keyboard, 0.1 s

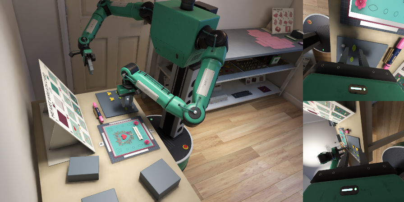R -269 722 1145, 39 44 -81, -18 90 40, 31. L -30 768 926, 0 100 0, -90 0 -44, 31. Base. Camera 1666, 9 62 78, 99 -14 0

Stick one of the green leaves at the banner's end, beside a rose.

L> a1 f7 s1 x7
